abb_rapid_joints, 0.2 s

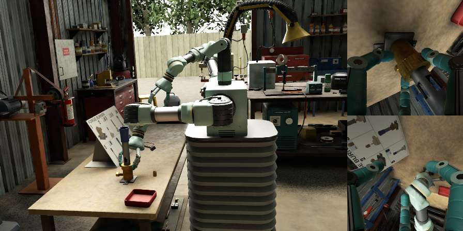R joints -15 125 34 138 -99 61 101, 413 -250 325, 52 17 -84, -62 75 -23, 81, tips 0 -49 147, 42 24 147, -42 24 147. L joints 89 -4 -110 83 -148 129 173, 493 28 65, 18 54 -82, -69 67 29, 57, tips 0 40 146, 26 -15 144, -34 -20 146. Torso joints 406. Base. Camera 22 1475 653, 16 -96 -22, -99 -15 -5
T_ROB_R: MoveAbsJ [-14.9,124.6,34.2,138.0,-99.3,60.8,101.0], vmax, fine, tool0;
T_ROB_R: g_MoveTo 81.0;
T_ROB_R: Set_thumb [0.0,-48.8,146.7];
T_ROB_R: Set_index [41.9,24.2,146.8];
T_ROB_R: Set_middle [-41.9,24.2,146.8];
T_ROB_L: MoveAbsJ [89.0,-4.1,-109.7,83.0,-147.6,129.1,172.7], vmax, fine, tool0;
T_ROB_L: g_MoveTo 57.3;
T_ROB_L: Set_thumb [0.0,39.7,146.4];
T_ROB_L: Set_index [26.5,-15.1,144.4];
T_ROB_L: Set_middle [-34.3,-19.9,146.1];
Set_torso [406.5];
Set_base [0.0,0.0,0.0];

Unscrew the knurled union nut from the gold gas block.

T_ROB_R: MoveAbsJ [-14.6,124.7,34.4,137.7,-98.6,61.1,100.4], vmax, fine, tool0;
T_ROB_R: g_MoveTo 81.6;
T_ROB_R: Set_thumb [0.0,-49.0,146.8];
T_ROB_R: Set_index [41.5,24.5,146.6];
T_ROB_R: Set_middle [-41.5,24.5,146.6];
T_ROB_L: MoveAbsJ [88.2,-3.4,-107.8,83.6,-151.1,132.3,170.0], vmax, fine, tool0;
T_ROB_L: g_MoveTo 44.2;
T_ROB_L: Set_thumb [0.0,35.7,145.3];
T_ROB_L: Set_index [27.5,-15.1,144.4];
T_ROB_L: Set_middle [-32.3,-15.9,145.1];
Set_torso [403.5];
Set_base [0.0,-0.1,0.0];
